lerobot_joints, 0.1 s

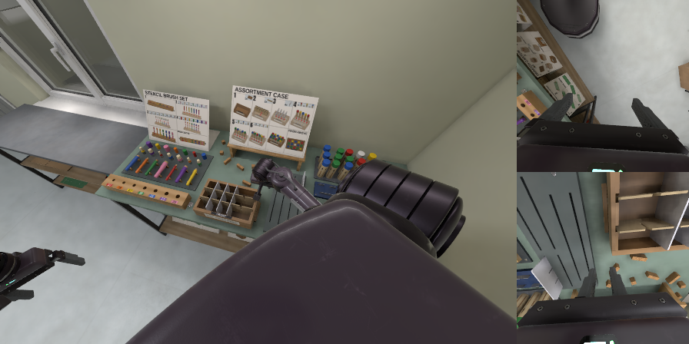R joints -16 15 7 107 -15 -82 70, 408 -350 936, 17 -24 -96, 82 57 0, 24. L joints 95 54 -113 86 -71 4 122, 510 343 1067, 0 0 -100, 0 100 0, 110. Torso joints 932. Base. Head -41 54. Camera 110 -47 1633, 44 -38 -81, -65 -76 0
{"right_j1.pos": -15.5, "right_j2.pos": 14.6, "right_j3.pos": 6.5, "right_j4.pos": 106.6, "right_j5.pos": -15.4, "right_j6.pos": -81.5, "right_j7.pos": 70.0, "right_grip.pos": 22, "left_j1.pos": 95.2, "left_j2.pos": 54.4, "left_j3.pos": -113.1, "left_j4.pos": 86.2, "left_j5.pos": -71.3, "left_j6.pos": 4.3, "left_j7.pos": 121.9, "left_grip.pos": 100, "t1.pos": 931.7, "forward.pos": 0.0, "left.pos": 0.0, "turn_left.pos": 0.0, "pan.pos": -40.7, "tilt.pos": 54.3}

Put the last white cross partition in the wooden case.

{"right_j1.pos": -18.6, "right_j2.pos": 11.0, "right_j3.pos": 16.9, "right_j4.pos": 107.5, "right_j5.pos": -19.6, "right_j6.pos": -79.0, "right_j7.pos": 64.0, "right_grip.pos": 22, "left_j1.pos": 95.2, "left_j2.pos": 54.4, "left_j3.pos": -113.1, "left_j4.pos": 86.2, "left_j5.pos": -71.3, "left_j6.pos": 4.3, "left_j7.pos": 121.9, "left_grip.pos": 100, "t1.pos": 931.7, "forward.pos": -0.1, "left.pos": 0.0, "turn_left.pos": 0.0, "pan.pos": -40.7, "tilt.pos": 54.3}
